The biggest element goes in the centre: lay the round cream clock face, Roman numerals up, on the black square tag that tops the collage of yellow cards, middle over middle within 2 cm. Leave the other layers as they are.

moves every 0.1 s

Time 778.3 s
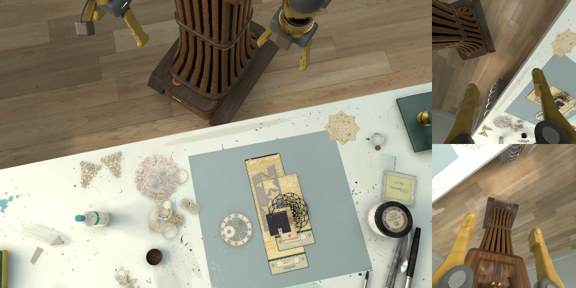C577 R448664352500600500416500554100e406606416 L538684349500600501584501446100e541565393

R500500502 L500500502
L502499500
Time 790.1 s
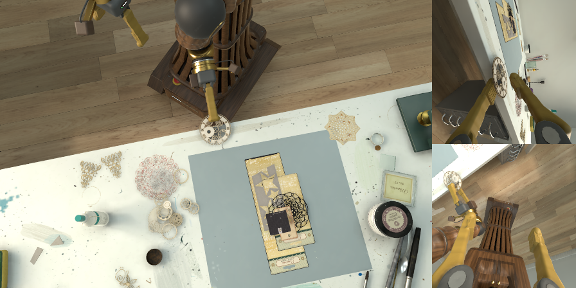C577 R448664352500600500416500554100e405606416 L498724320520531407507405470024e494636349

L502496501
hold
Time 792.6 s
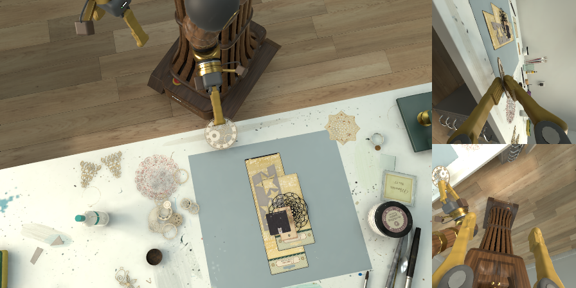C577 R448664352500600500416500554100e405606416 L503716314520533408507406468000e500626347

L508495491501500500500e510494495
hold
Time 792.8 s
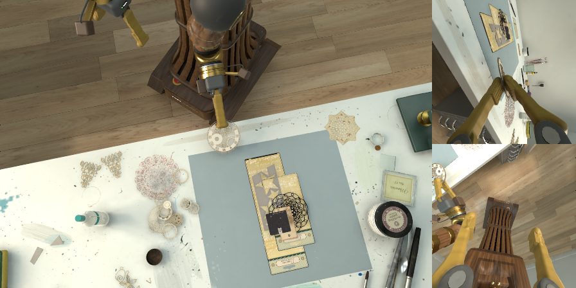C577 R448664352500600500416500554100e405606416 L504715312520534408508406467000e502624346

hold
hold
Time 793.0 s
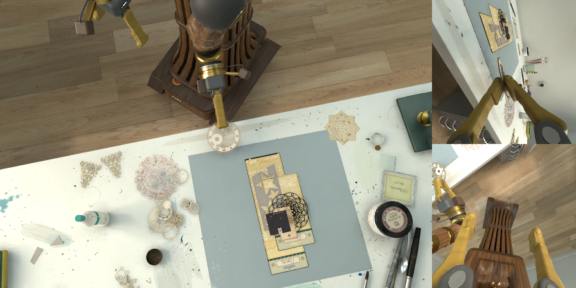C577 R448664352500600500416500554100e405606416 L504715312520534408507406467000e502624346

L509499489
L517499476
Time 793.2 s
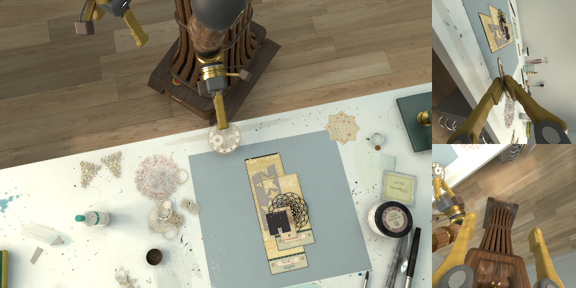C577 R448664353500600500416500554100e405606416 L505715310520534408507406467000e503624346

L527498461
L534498450
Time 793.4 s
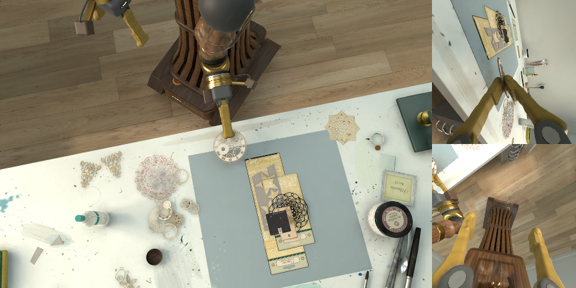C577 R448664352500600500416500554100e405606416 L508715306520534408507406467000e506623344

L538498444e536497483
L540498442
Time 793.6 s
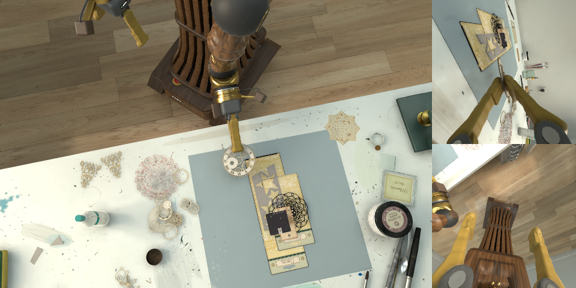C577 R448664352500600500416500554100e405606416 L515715294520534408507406467000e512621341

L541498441
L541499441
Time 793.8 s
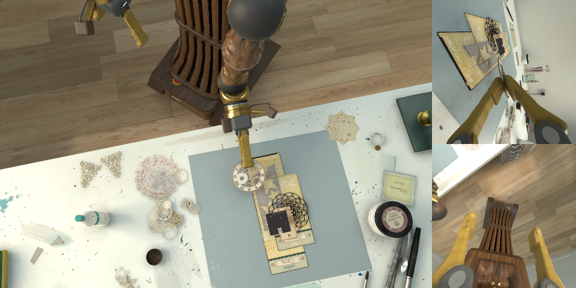C577 R448664352500600500416500554100e405606416 L522715284520534408508406467000e518620339

L541501440
L540503441
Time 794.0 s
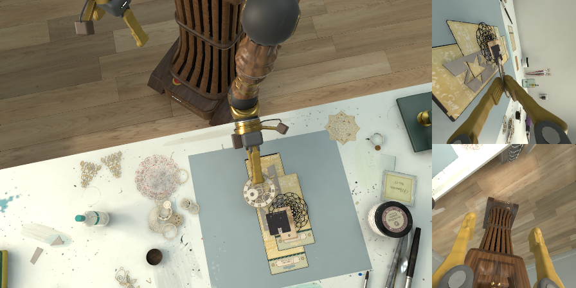C577 R448664352500600500416500554100e405606416 L528715274520534408507406467000e523621337

L537506447
L532507455
